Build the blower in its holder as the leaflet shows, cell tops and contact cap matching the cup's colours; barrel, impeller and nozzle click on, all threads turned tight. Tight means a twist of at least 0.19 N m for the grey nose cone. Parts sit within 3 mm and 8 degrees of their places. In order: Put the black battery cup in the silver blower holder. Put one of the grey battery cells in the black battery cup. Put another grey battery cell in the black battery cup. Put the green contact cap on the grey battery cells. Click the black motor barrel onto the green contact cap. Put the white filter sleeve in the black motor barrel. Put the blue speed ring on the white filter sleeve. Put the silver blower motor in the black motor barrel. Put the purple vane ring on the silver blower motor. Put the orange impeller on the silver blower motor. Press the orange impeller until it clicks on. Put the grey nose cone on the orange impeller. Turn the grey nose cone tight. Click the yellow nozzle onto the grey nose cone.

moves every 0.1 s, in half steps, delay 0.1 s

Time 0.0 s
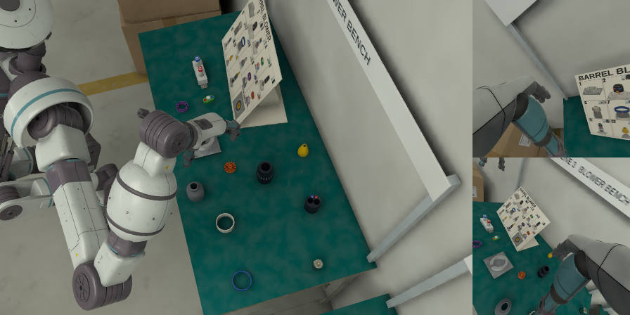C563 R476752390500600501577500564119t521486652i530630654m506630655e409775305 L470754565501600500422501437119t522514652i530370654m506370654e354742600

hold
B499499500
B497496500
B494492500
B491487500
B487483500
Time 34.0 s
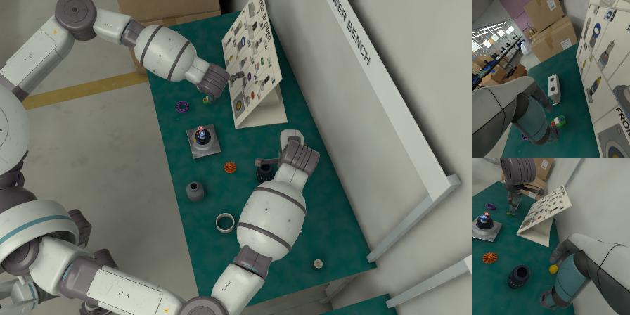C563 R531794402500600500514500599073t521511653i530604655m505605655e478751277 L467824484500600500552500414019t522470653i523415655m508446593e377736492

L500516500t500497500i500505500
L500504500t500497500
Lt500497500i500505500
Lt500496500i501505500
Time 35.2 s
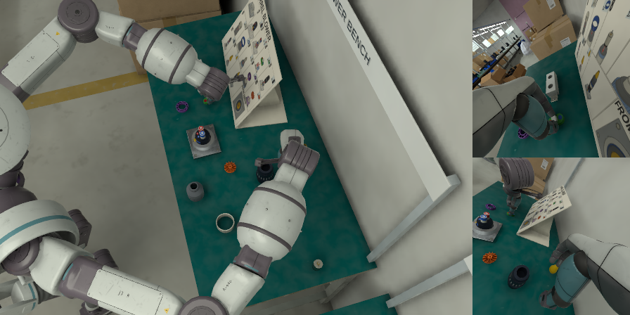C563 R532794402500600500514500599073t521511653i530604655m505605655e478751277 L467827484500600500552500414002t521461653i524429656m508446593e378739492

L501476497500510500500t501491497
L500456496500520500500t501490497i501509497m500500496e485464503
L499438484500536500500m500500496e471448507
L498428471498554501500m500500496e462442510
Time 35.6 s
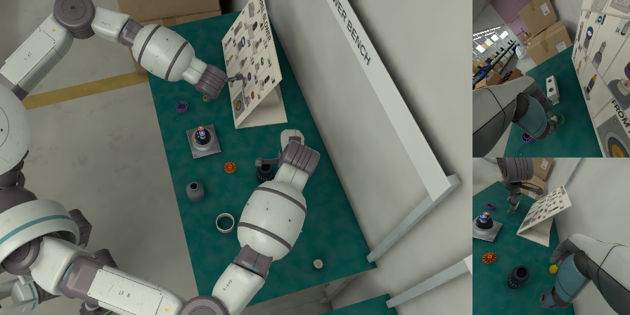C563 R532794403500600500514500599073t521511653i530604655m505605655e478751277 L467820483500600500542500409001t521459653i524430655m508446588e376735493

L497432459498564501500m500500496e456446514
L497442454499566498500e453452516
L496456450499566498500m500500496e454464518
L497464447497566499500e455474519
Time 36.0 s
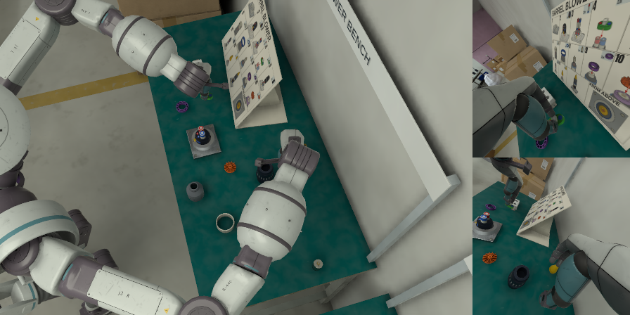C563 R531794402500600500514500599073t521511653i530604655m505605655e478751277 L466806474500600500496500400001t521459653i524430655m508446583e367723495

L498468444497566499500t502491498m500500497e457478518
L497472443497566499500m500499498
L495476441497566499500
L498480437497566499500m500498498e464500521
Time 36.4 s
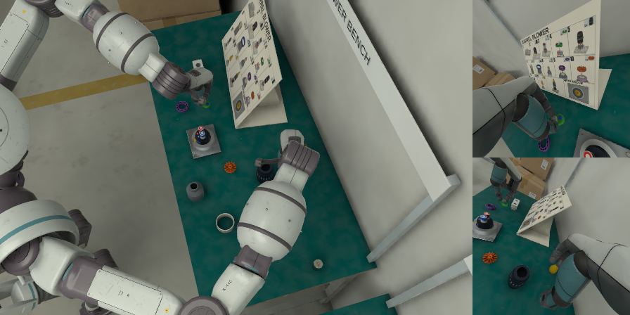C563 R532794402500600500514500599073t521511653i530604655m505605655e478751277 L465800462499600501449500414001t521459653i524430655m509445580e358718499

L497486433497566499500e470502517
L496492427497564499500e478506514
L495504429497556499500e486518516
L496518438497546499500e496522512
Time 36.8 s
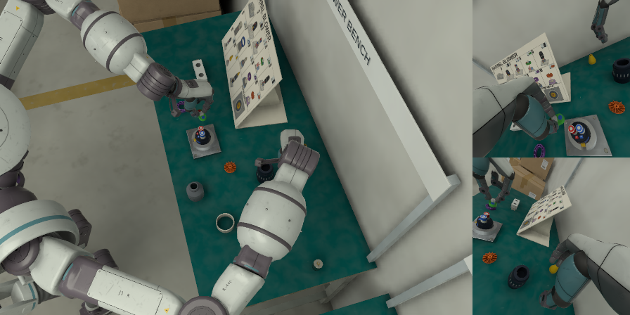C563 R532794402500600500514500599073t521511653i530604655m505605655e478751277 L464797447499600501415500447002t521459653i524430655m509444578e353718502

L500530462497532499500e499522510
L501534483497518499500
L501524494
L500512500
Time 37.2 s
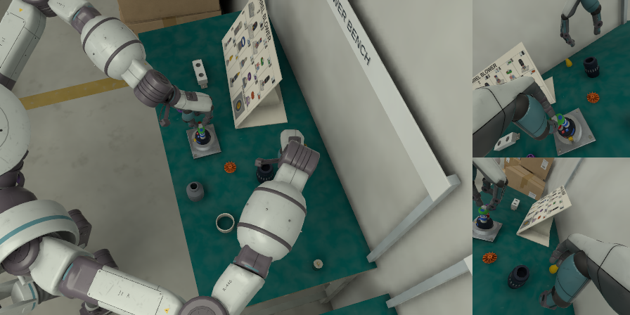C563 R532794402500600500514500599073t521511653i530604655m505605655e478751277 L464803440500600501406500466002t521459653i524430655m509444578e353722504

L500504500497500499500
hold
hold
hold
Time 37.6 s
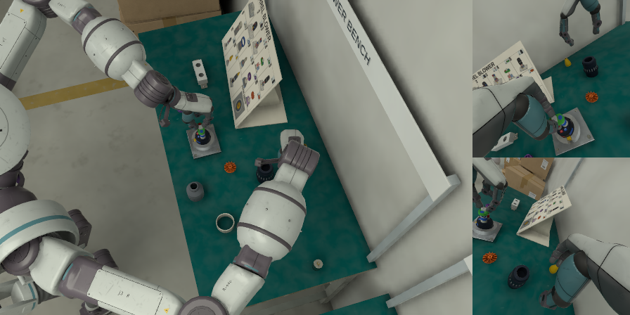C563 R531794402500600500514500599073t521511653i530604655m505605655e478751277 L464803439500600500406500466002t521459653i524430655m509444578e353724504

R477500505500504500500 L501508502498498501500
R452500510500510500500 L502516503
R430508514500514500500 L502516503
R426518514500516500500 L501510502
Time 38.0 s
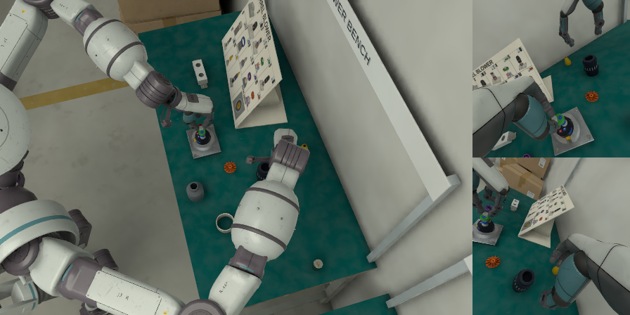C563 R525794404500600500519500598073t521511653i530604655m505605655e477750275 L465806440499600499406499465002t521459653i524430655m509444578e353725505

R447530510500512500500e495510484 L500508500
R476534503500506500500 L500510500
R494528502
R500512500 L502504499
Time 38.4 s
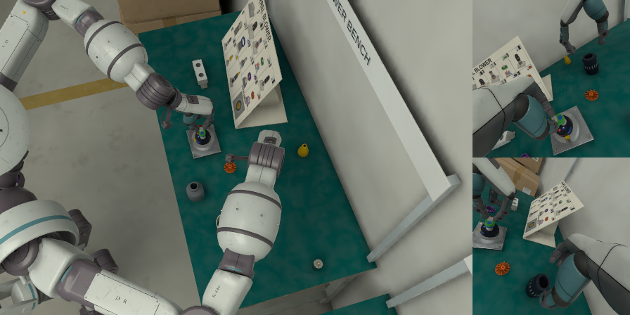C563 R515801405500600500526500597073t521511653i530604655m505605655e476752272 L465808440500600499406499465002t521459653i524430655m509444578e354727505

R500502500 Le501490497
R500500500
hold
hold
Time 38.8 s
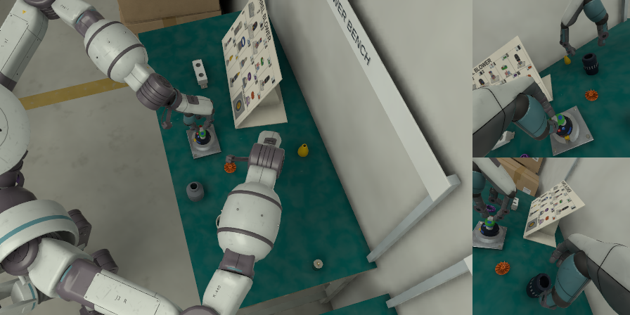C563 R515801405500600500526500597073t521511653i530604655m505605655e476751272 L464808440500600499406499465002t521459653i524430655m509444578e354725504

hold
hold
R500518500t500502500i500499500m500498500 Lt501493498i501507498
R500538500t500506500i500496500m500495500 L500500500500498500500t500498499i500502499
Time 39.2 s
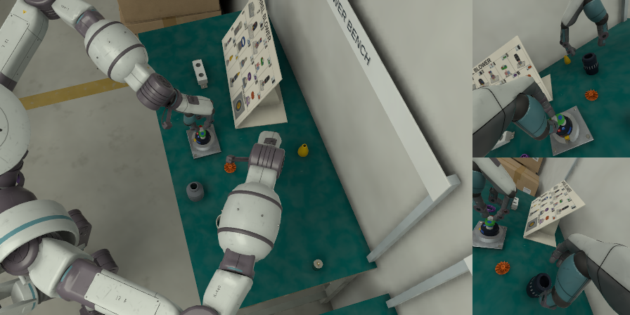C563 R516802406500600500526500597073t521511653i530604655m505605655e476751272 L465808440500600499406499465002t521459653i524430655m509444578e354726504

R500552500e501520497 Lt500501500i500499500
R500554500i500495500m500495500 L500500500500500500500
R500546500t500504500i500495500m500495500 Lt500501500i500499500
R500528500i500495500m500495500 Li500499500
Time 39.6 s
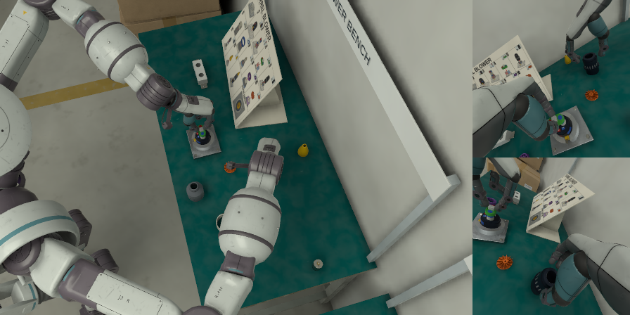C563 R516813406500600500526500597062t521517653i530599655m505599655e476755272 L465808440500600499406499465004t521461653i524429655m509444578e354726505

R498516501t500504500i500495500m500495500 Lt500503500i499497500
R500506500t500504500i500495500m500495500 L500498500t501506500i499490500m500502503
Rt500504500i500494500m500495500 L500480500t500509500i498488500m500501504
Rt500504500i500494500m500495500 L499460503t500511500i498487500m500501509
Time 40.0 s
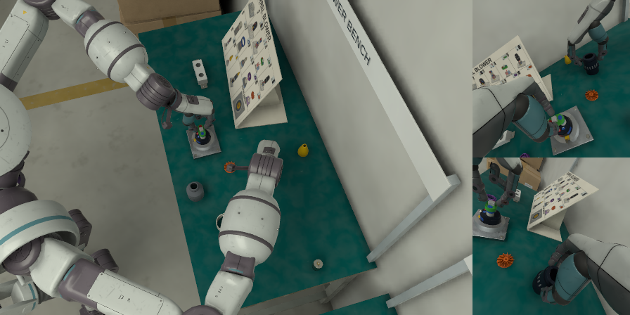C563 R516815406500600500526500597051t522521653i530593655m505592655e476755272 L464807440500600499406499465011t521465653i524423655m509445580e354726505

Rt500499500i500494500m500495500 L491442515500502500500t500511500i499489500m500500505e470470505
Ri500494500m500495500e499502498 L478438533t501511500i499489500m500503506e451470512
Rt500505499i500496499m500499499 L465442556500504500500t500511500i499489500m500502505e428480525
Rt501519497i500491498m500497499 L452456574500506500500t500507500m500500506e412496533
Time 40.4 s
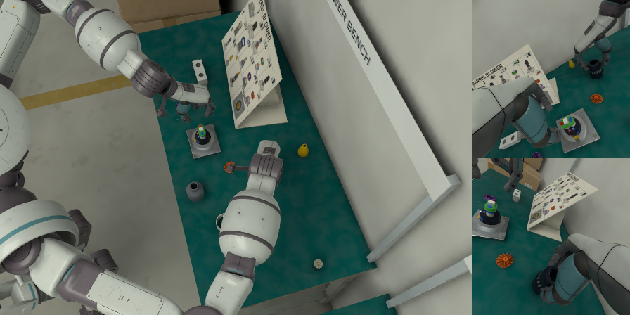C563 R516816405500600500526500597047t521520653i530587655m505587655e476755272 L461795445500600499406500466030t522478653i522408655m509447588e348721506

Rt502530494i500485496m501494498 L447462584500506500500t500503500e401502535
Rt503531493i500482495m501491497 L444474586500506500500
R500496500t503531493i499480495m501490497 L443480589500506500500t500499500e406548539
R500490500m500489497 L443484589499506503500
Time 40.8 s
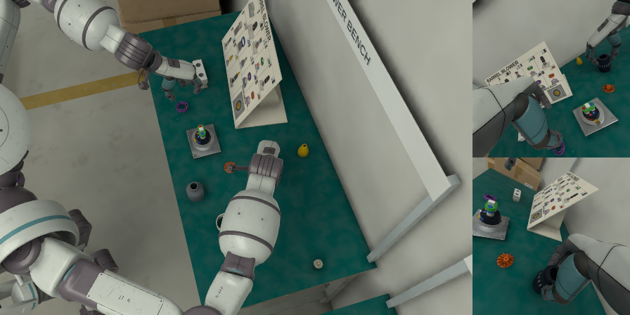C563 R516815406500600500526500597043t521524653i530587655m506588654e476756272 L450788463501600500405501470038t521483653i521402655m509446592e327722513

R498474504i499480494 L442490592499508503500
R492456505 L443490589500508500500
R475438516 L440494588500506500500e409524511
R458428527500500500500 L442494587500506500500e413520506
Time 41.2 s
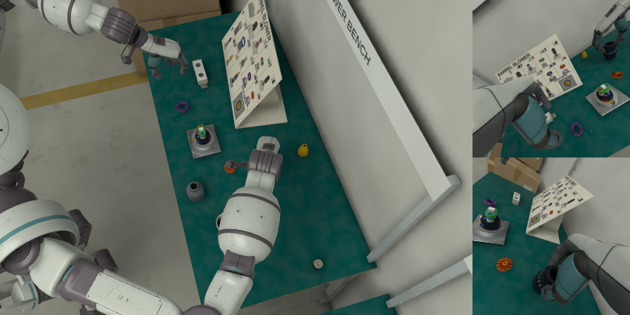C563 R514809406500600500526500597042t521524653i530587655m505587654e476754272 L438786482500600500403500476038t521482653i521402655m509446593e307731519

R444426538 L445496588500506500500e421524503
R437434543 L447500584e427526502
R430444547e511478531 L457502566501502502500e447518499
R428448551e511476536 L472500544
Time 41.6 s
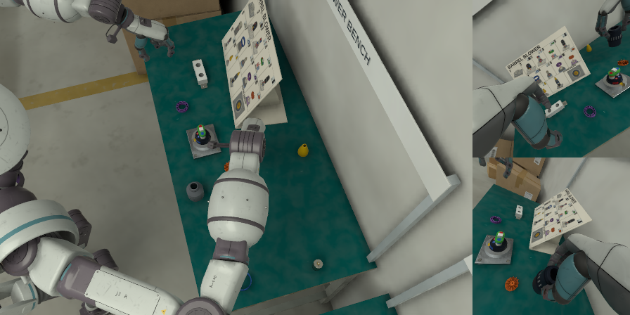C563 R502794415500600500526500597042t521524653i530587655m505587654e477748275 L426785500501600500402500479038t521482653i521402655m509446593e289736520

R427454549e512476540 L488500522
R424456551 L497498507500500500500
R422466553500498500500
R419470555
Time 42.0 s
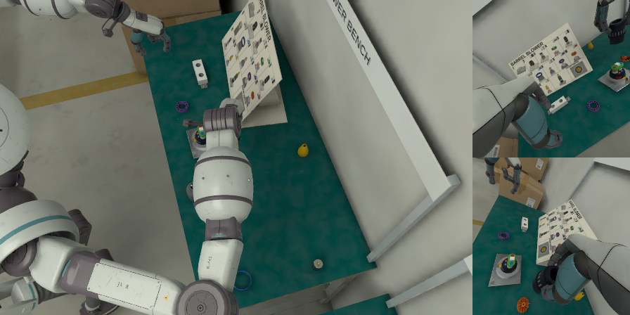C563 R486785425500600500526500597042t521524653i530587655m505587654e480743284 L423785504500600500402500480038t521482653i521402655m509446593e284738520

R417478556e510474553
R420486554501500502500e510482560
R431502544
R446516535
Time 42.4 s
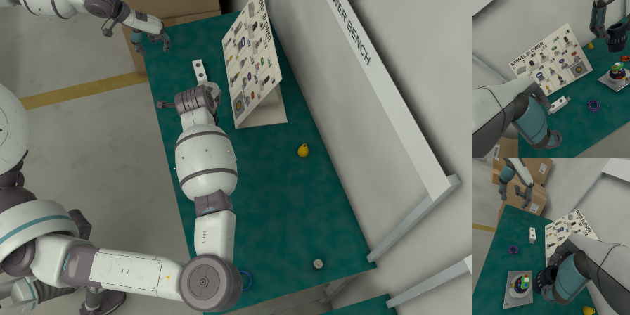C563 R468781437500600500525500597042t521524653i530587655m505587654e482736296 L423785504500600500402500479038t521482653i521402655m509446593e284738520

R468528521
R487532509
R498524501
R500512500
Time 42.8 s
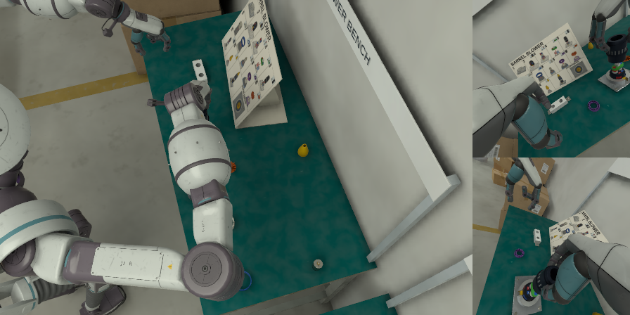C563 R462787440500600500525500597042t521524653i530587655m505587654e483735302 L423785504500600500402500479038t521482653i521402655m509446593e284738520

hold
hold
hold
R499512498
R496524498499500498500
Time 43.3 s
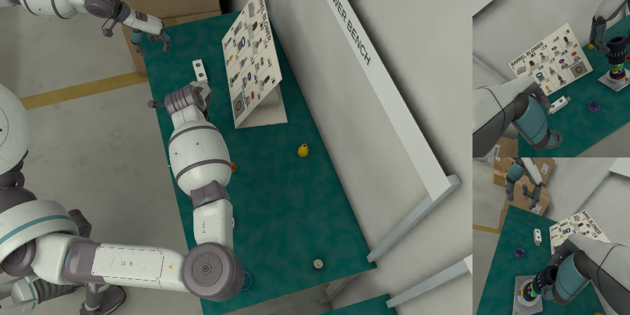C563 R462787440500600500525500597042t521524653i530587655m505587654e483736302 L423785504500600500402500479038t521482653i521402655m509446593e284738520

R494530499e504514502
R494526499499498498500e503514508
R497520499t504531492i499480495
R500512500
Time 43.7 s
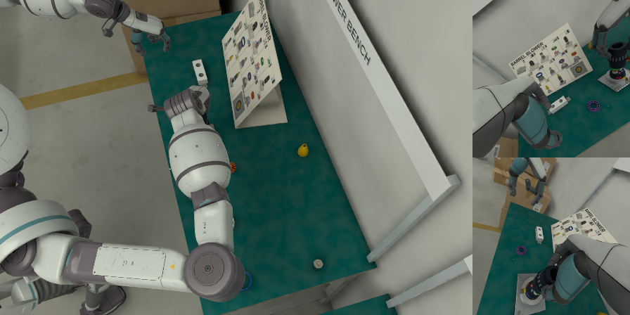C563 R462793440501600499525500597042t521524653i530587655m505587654e483738303 L423785504500600500402500479038t521482653i521402655m509446593e284738520

R500508500
R500510500
R500522500
R500534500
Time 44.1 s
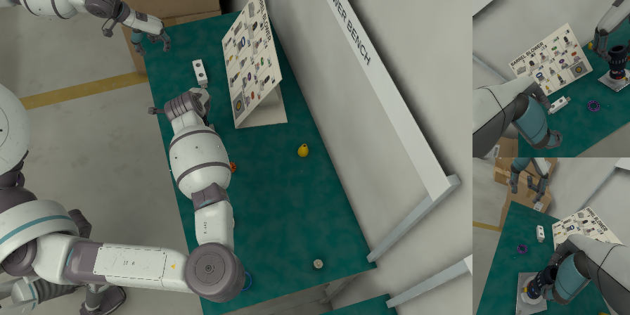C563 R461795440501600499524500597042t522524653i530587655m505587654e483739303 L423785504500600500402500479038t521482653i521402655m509446593e284738520

R500536500
R499532498e503516501
R499520498e503516501
R500508500
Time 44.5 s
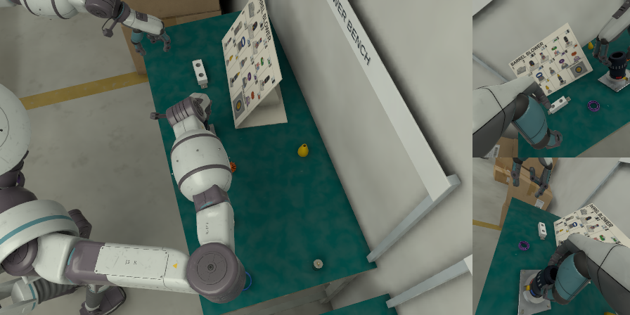C563 R462803440501600499524501597042t522524653i529587655m505587654e484742303 L423785504500600500402500479038t521482653i521402655m509446593e284738520

hold
hold
hold
R500510500
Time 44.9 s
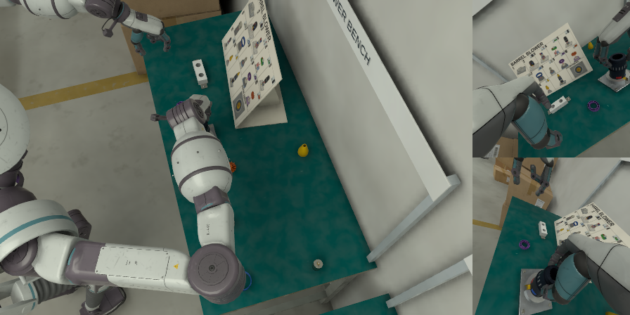C563 R462804440501600499524500597042t522525653i529587655m505587654e484743303 L423785504500600500402500479038t521482653i521402655m509446593e284737520

R500518500
R499526498
R500532500
R500532500t502530492
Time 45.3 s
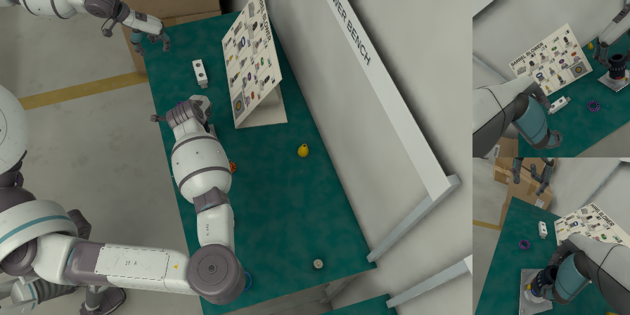C563 R461804440501600500524500597042t522525653i529587655m505587654e484743303 L423785504500600500402500479038t521482653i521402655m509446593e284737520

hold
hold
R499528498
R499518498
R500508500
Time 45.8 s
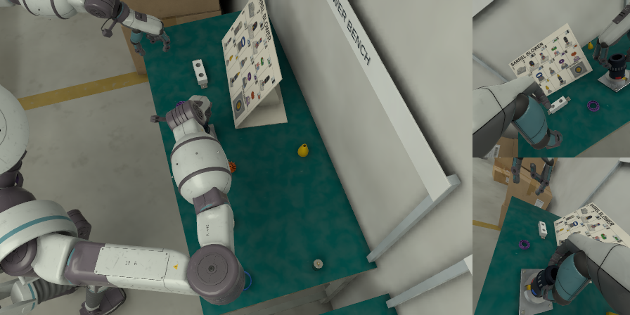C563 R462805440502600500525499597042t522524653i529586654m505586654e484743303 L423785504500600500402500479038t521482653i521402655m509446593e284737520

R500500500
R499492498
R499490498
R500490500
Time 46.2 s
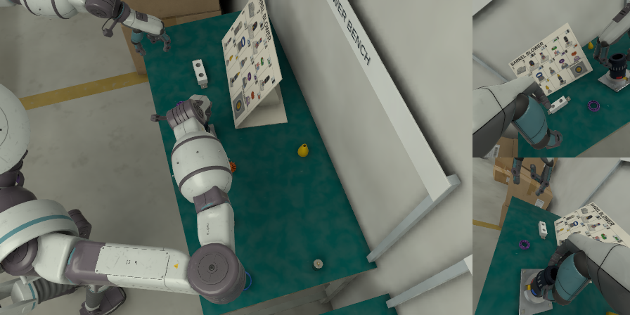C563 R462804440501600500525500597042t522524653i529587655m505587654e484742303 L423785504500600500402500479038t521482653i521402655m509446593e284738520

R500492500
hold
hold
hold
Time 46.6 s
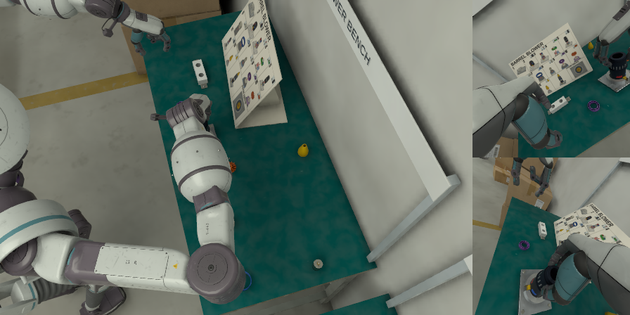C563 R462803440501600500524500597042t522524653i529587655m505587654e484742303 L423785504500600500402500479038t521482653i521402655m509446593e284737520

R498506501t502535491i500477493m501489496e502510503
R497514499t503536490i500476493m501488496
R499520498
R500520500
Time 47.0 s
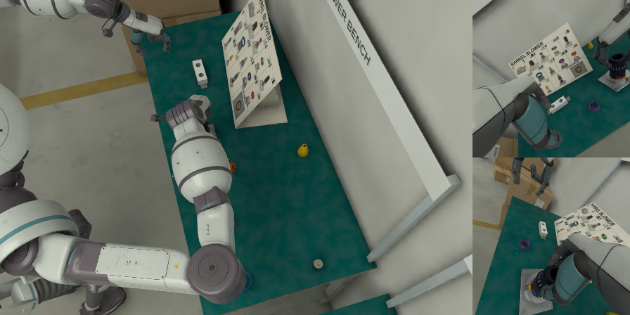C563 R461804440501600500525500597042t522524653i530586655m505587654e484743303 L423785504500600500402500479038t521482653i521402655m509446593e284738520

R500528500
R500534500
R500534500
hold
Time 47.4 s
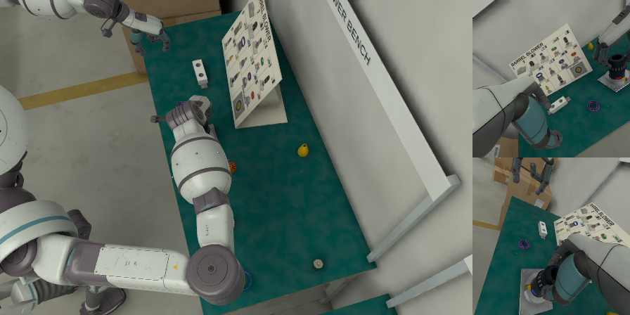C563 R462805440502600501525499597042t521524653i530586654m505586653e484743303 L423784504500600500402500480038t521482653i521402655m509446593e285738520

hold
R499530498
R499520498
R500508500
R500498500
R499488498
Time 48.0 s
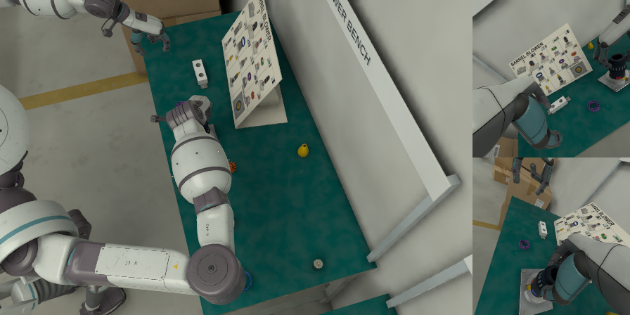C563 R462805440501600500525500597042t521523653i530586654m505586653e484743303 L423785504500600500402500479038t521482653i521402655m509446593e284738520

R499486498e499500503
R499486498
hold
R500494500
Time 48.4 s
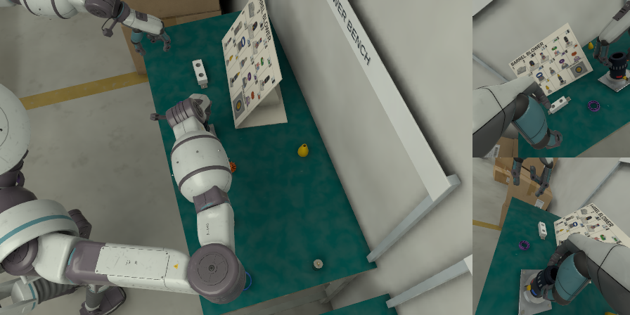C563 R461803440501600500525500597042t522524653i530586654m505586654e484743303 L423785504500600500402500479038t521482653i521402655m509446593e284738520

hold
hold
hold
R500504500
